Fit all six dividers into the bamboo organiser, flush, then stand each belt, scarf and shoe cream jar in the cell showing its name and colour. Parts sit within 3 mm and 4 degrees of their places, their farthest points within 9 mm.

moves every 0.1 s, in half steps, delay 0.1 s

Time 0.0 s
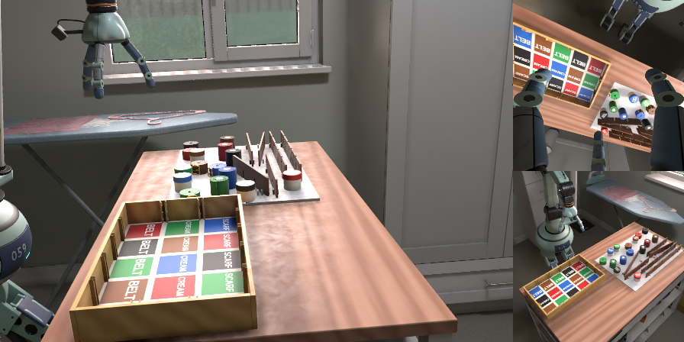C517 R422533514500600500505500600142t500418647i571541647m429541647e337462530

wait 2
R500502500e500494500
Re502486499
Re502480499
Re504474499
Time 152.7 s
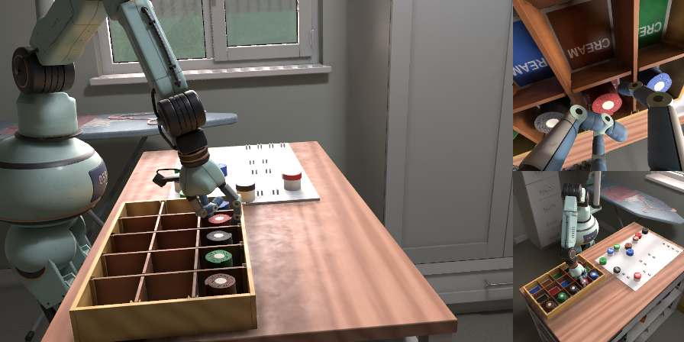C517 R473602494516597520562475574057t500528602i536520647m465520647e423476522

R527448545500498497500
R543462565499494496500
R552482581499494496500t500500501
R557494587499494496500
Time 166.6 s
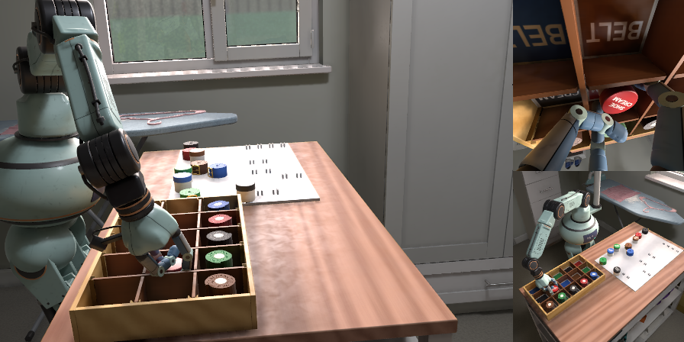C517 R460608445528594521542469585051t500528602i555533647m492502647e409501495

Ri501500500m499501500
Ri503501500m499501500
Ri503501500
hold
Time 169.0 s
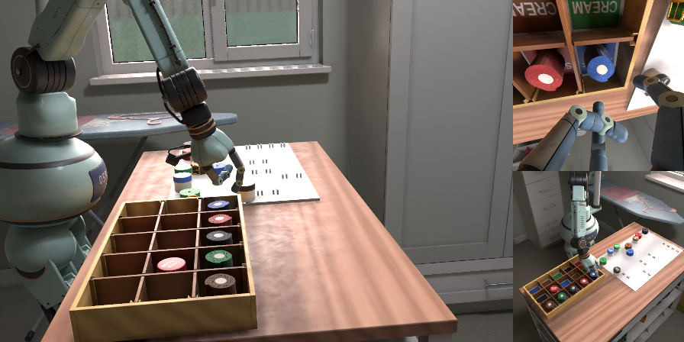C517 R481593518529593522542467584052t500528602i555532647m491505646e422464536

R529500599502500499500
R528504592
R524508580
R518512562502500499500
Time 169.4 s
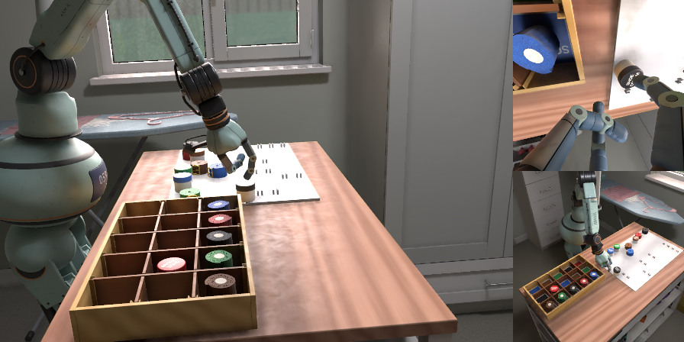C517 R487593539530593522543466584052t500528602i555532647m491505646e425462547

R510514543
R507516525
R504514512
R502510503t500500501
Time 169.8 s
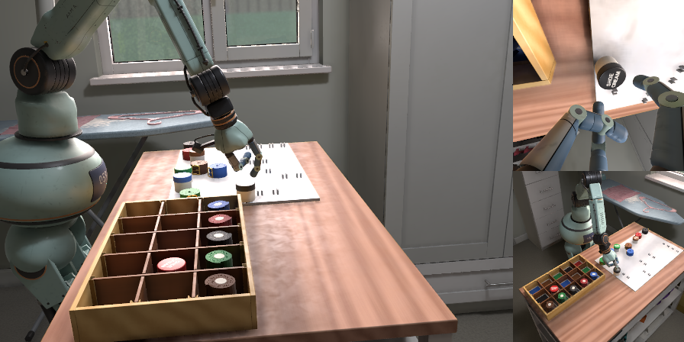C517 R490596550530593522543466584052t500528602i555532647m491505646e429464552

R500504500
hold
hold
R500500500i503501500
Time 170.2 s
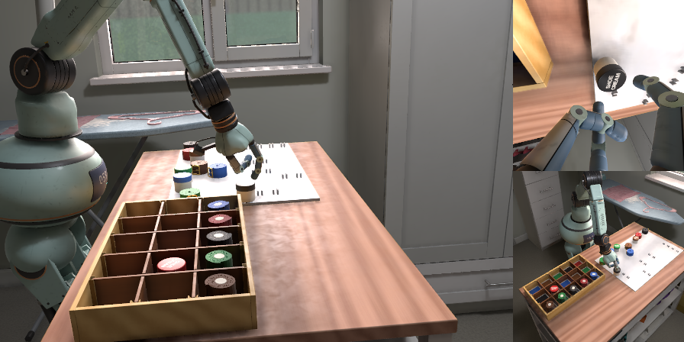C517 R490597550530593523543466584052t500528603i555532647m491505646e429465552

hold
hold
hold
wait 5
R500510500
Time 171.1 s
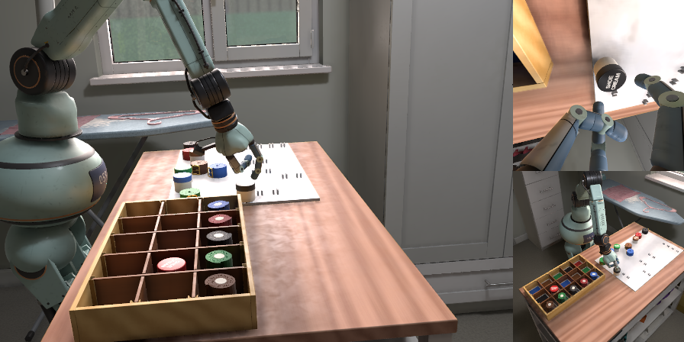C517 R490597550530593523543466584054t500528603i558533647m491505646e429465552

R498520501
R498534501
R500544500
R502540499
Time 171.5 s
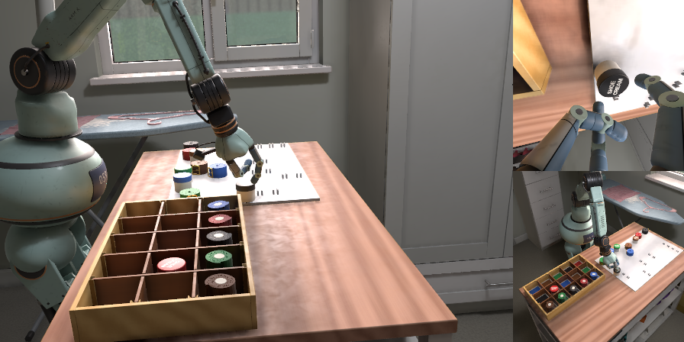C517 R490601550530593523543466584054t500528603i558533647m491505646e432467551

R500526500
R500512500
R500504500
hold
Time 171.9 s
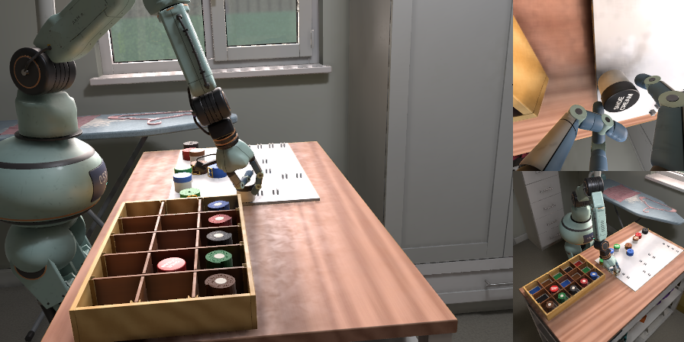C517 R490608550530593523543466584054t500528603i558533647m491505646e435472550

hold
Ri491495500m503498499
hold
hold
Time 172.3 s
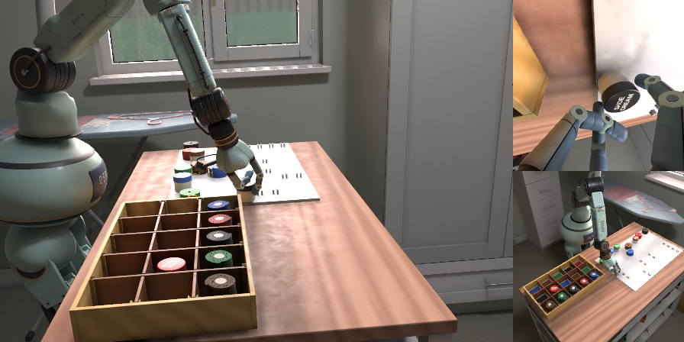C517 R490608550530593523543466584053t500528603i557532647m492505646e435472550

Ri494497500m503499500
Ri492496500m504499499
Ri490495500m506500499
Ri488494500m508500498
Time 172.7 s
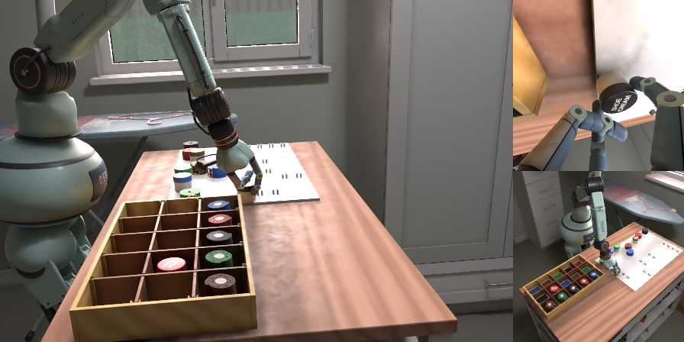C517 R490608550530593523543466584047t500528603i551529646m493503646e435472550

Ri488494500m509502497
Ri488494499m510503495
Ri487494499m510505495
hold
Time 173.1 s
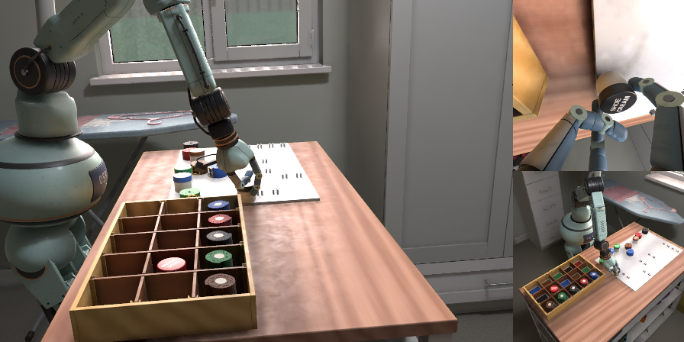C517 R490608550530593523543466584045t500528603i549528646m494502646e435472550

hold
R500484500
R500464500
R500436500
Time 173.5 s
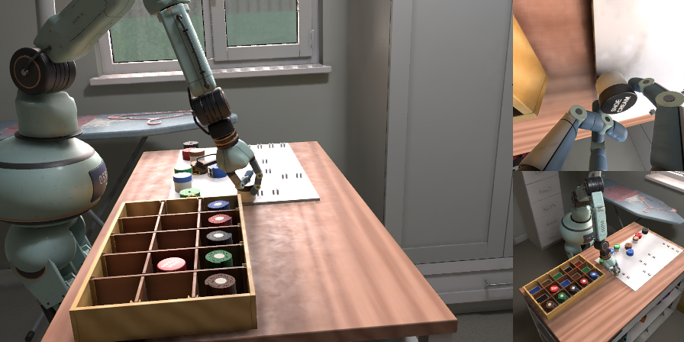C517 R490607550530593523543466584045t500528603i549528646m493503646e434471551

R498418494501502502500
R486428463501510502500
R478452429500518500500
R475476408500526500500
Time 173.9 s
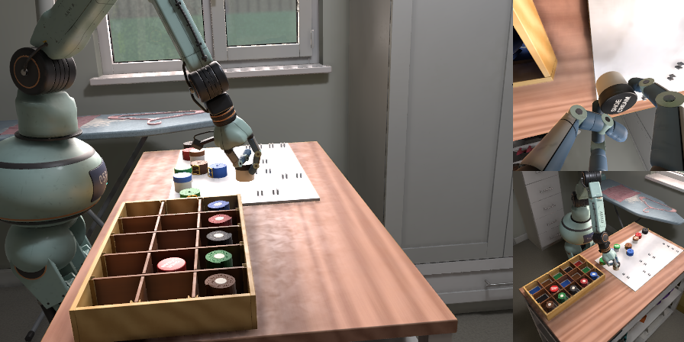C517 R489592547531593522546466582045t500529603i549528646m493503646e426461552

R471490401500534500500
R469498400500536500500
R469500400500536500500
R469500398500536500500
